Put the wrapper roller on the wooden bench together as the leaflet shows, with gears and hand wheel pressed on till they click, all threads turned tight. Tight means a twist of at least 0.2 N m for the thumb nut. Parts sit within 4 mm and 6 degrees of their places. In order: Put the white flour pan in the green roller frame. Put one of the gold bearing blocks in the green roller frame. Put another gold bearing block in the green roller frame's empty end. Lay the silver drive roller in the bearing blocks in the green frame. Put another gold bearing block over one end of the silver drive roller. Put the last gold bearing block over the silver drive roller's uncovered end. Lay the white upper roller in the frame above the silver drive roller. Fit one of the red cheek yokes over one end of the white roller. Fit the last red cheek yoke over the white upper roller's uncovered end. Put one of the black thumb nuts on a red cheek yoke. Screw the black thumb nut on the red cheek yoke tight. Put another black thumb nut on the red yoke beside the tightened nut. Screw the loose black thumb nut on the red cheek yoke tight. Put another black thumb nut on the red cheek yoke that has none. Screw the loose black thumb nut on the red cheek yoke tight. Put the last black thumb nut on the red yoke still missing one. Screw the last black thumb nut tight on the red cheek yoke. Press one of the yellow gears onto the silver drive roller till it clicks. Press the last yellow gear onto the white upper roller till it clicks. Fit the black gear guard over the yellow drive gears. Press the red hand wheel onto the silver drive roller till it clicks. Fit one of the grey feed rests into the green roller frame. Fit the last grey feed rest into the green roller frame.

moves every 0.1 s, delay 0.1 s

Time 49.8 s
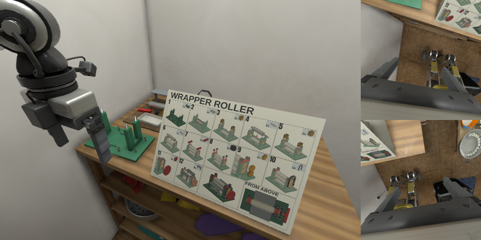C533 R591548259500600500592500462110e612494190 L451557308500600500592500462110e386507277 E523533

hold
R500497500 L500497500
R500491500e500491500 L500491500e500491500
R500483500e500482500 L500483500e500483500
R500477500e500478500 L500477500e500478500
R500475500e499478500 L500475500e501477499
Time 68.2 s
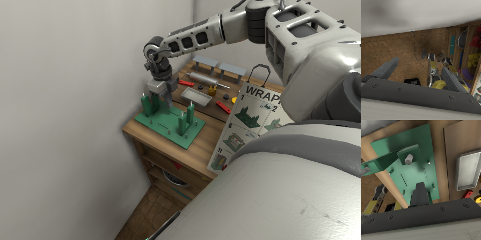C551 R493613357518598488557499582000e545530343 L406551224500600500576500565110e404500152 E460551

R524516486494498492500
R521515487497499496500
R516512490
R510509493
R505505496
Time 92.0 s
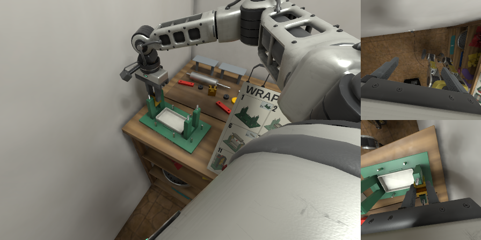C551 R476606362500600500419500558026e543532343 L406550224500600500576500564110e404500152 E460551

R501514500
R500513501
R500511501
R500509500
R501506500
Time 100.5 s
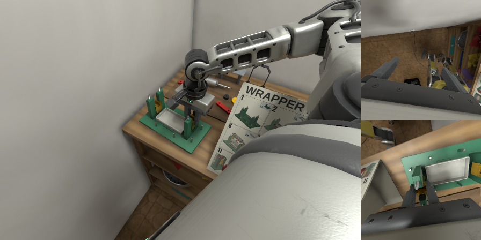C551 R511610337500600500419500558026e579532333 L406551224500600500576500565110e403500152 E460551

R500512500
R501509500e496499502
R500505500
hold
hold
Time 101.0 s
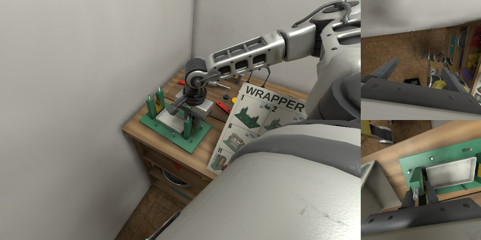C551 R511615337500600500419500558026e577533333 L406551224500600500576500565110e403500152 E460551

R500500501500500500525
hold
hold
R500498499
R500488499
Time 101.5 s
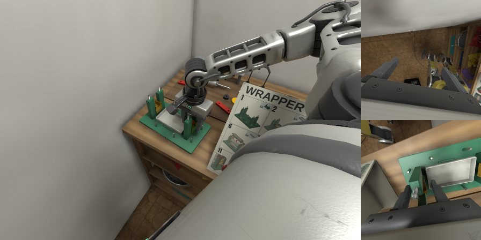C551 R511615337500600500419500558051e577533333 L406551224500600500576500565110e403501152 E460551

R501477501500499500500
R507467507501495499500
R514463516502489499500
R524470531503479498500
R532482544503471496500
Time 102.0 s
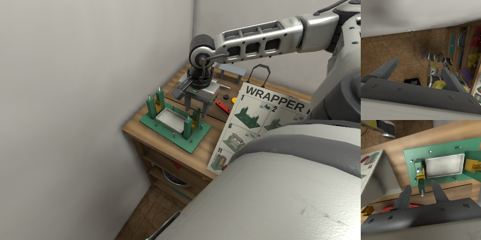C551 R517599345501600503410500543051e585529329 L406551224500600500576500565110e403501152 E460551

R533492552504467495500
R530497555504464494500
R525501558504463493500
R519503560504463493500
R514507561503463492500
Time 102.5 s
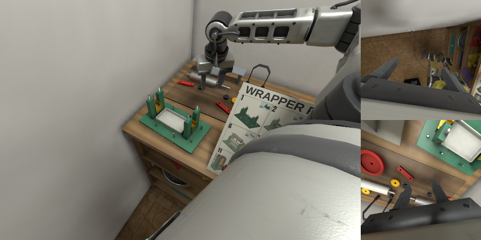C551 R531597374507599512403509480051e586529328 L406551224500600500576500565110e403501152 E460551

R509510562503464491500e473499519
R502513562503465490500e465499521
R497515561503466490500
R494519556502469491500
R492522548501474492500
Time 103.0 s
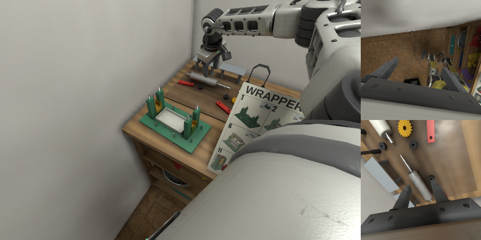C551 R533604407513597521436525428051e566531339 L406551224500600500576500564110e403501152 E460551

R492522533501482494500
R494520519502489496500
R496512509
hold
hold
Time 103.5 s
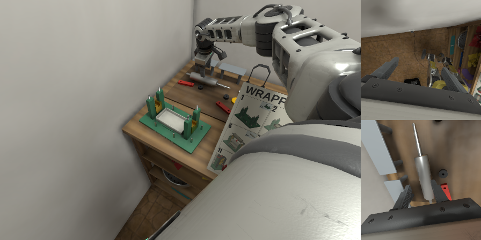C551 R531612417515596525452529417051e553536341 L406551224500600500576500565110e403500152 E460551

hold
R500509500
R500517500
R499523499
R499523500
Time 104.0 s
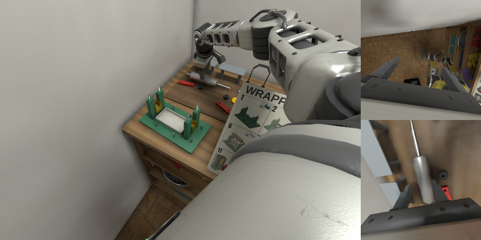C551 R531618416515596525452529418051e551540341 L406551224500600500576500565110e403500152 E460551

R500520500
R500514500
R500508499
hold
hold
